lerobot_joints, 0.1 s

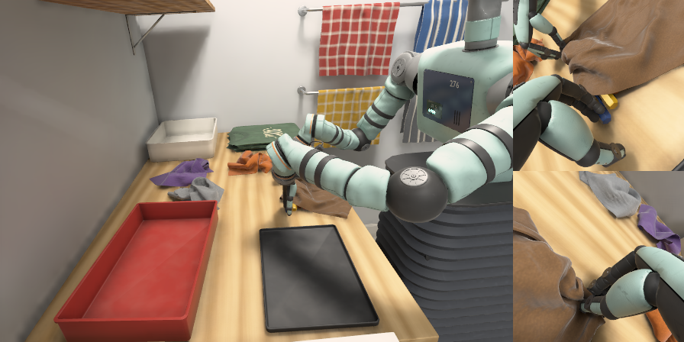R joints 24 25 -19 117 45 -106 71, 485 -178 796, 0 5 -100, 100 -5 0, 0, tips 14 32 106, 18 44 106, 6 44 106. L joints 68 31 -57 80 106 -83 -19, 507 19 811, 3 16 -99, 11 98 16, 40, tips 13 -13 105, 16 -67 105, 4 -64 105. Torso joints 210. Base. Camera 619 715 1258, -4 -90 -43, -100 6 -5
{"right_j1.pos": 23.9, "right_j2.pos": 25.4, "right_j3.pos": -19.4, "right_j4.pos": 117.3, "right_j5.pos": 44.5, "right_j6.pos": -105.9, "right_j7.pos": 71.0, "right_grip.pos": 0, "right_thumb_x.pos": 13.8, "right_thumb_y.pos": 31.7, "right_thumb_z.pos": 105.6, "right_index_x.pos": 18.0, "right_index_y.pos": 43.8, "right_index_z.pos": 106.0, "right_middle_x.pos": 6.1, "right_middle_y.pos": 43.7, "right_middle_z.pos": 105.7, "left_j1.pos": 68.1, "left_j2.pos": 30.6, "left_j3.pos": -57.1, "left_j4.pos": 79.8, "left_j5.pos": 106.3, "left_j6.pos": -83.4, "left_j7.pos": -19.1, "left_grip.pos": 49, "left_thumb_x.pos": 13.0, "left_thumb_y.pos": -13.4, "left_thumb_z.pos": 104.5, "left_index_x.pos": 16.4, "left_index_y.pos": -66.8, "left_index_z.pos": 104.6, "left_middle_x.pos": 4.1, "left_middle_y.pos": -64.4, "left_middle_z.pos": 105.4, "t1.pos": 209.6, "forward.pos": 0.0, "left.pos": 0.0, "turn_left.pos": 0.0}

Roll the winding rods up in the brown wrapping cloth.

{"right_j1.pos": 23.5, "right_j2.pos": 26.2, "right_j3.pos": -18.6, "right_j4.pos": 117.6, "right_j5.pos": 45.3, "right_j6.pos": -105.6, "right_j7.pos": 70.4, "right_grip.pos": 0, "right_thumb_x.pos": 17.4, "right_thumb_y.pos": 67.3, "right_thumb_z.pos": 86.7, "right_index_x.pos": 15.4, "right_index_y.pos": 20.5, "right_index_z.pos": 93.8, "right_middle_x.pos": 4.0, "right_middle_y.pos": 31.8, "right_middle_z.pos": 98.8, "left_j1.pos": 68.0, "left_j2.pos": 30.1, "left_j3.pos": -57.7, "left_j4.pos": 78.9, "left_j5.pos": 105.7, "left_j6.pos": -83.6, "left_j7.pos": -19.2, "left_grip.pos": 54, "left_thumb_x.pos": 12.9, "left_thumb_y.pos": -13.8, "left_thumb_z.pos": 104.5, "left_index_x.pos": 14.5, "left_index_y.pos": -66.7, "left_index_z.pos": 105.1, "left_middle_x.pos": 5.5, "left_middle_y.pos": -72.5, "left_middle_z.pos": 108.4, "t1.pos": 208.9, "forward.pos": -0.3, "left.pos": 0.0, "turn_left.pos": 0.0}
